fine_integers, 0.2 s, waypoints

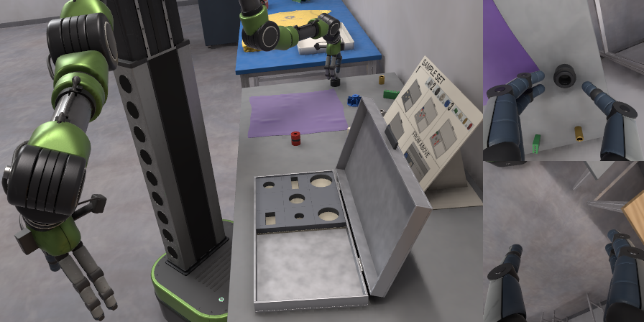R 528 -682 286, 0 0 -100, 100 0 0, 126, tips 0 -75 146, 12 74 147, -12 74 147. L 138 713 56, 0 0 -100, -18 98 0, 57, tips 0 38 145, 12 -36 146, -12 -36 146. Base. Camera 1084 -831 778, -61 59 -53, 74 66 -12
52820,-68176,28603,-22198,-22193,13,12610,0,-7485,14559,1152,7363,14674,-1151,7363,14674,13797,71333,5622,-2909,31275,-22,5711,0,3775,14546,1152,-3646,14632,-1151,-3645,14632,0,0,0

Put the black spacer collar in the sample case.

52833,-68149,28634,-22206,-22202,36,12610,0,-7483,14560,1152,7360,14675,-1151,7360,14675,13982,71698,3414,-2938,31251,-9,4777,0,3075,14446,1152,-3146,14632,-1151,-3145,14632,0,5,-2
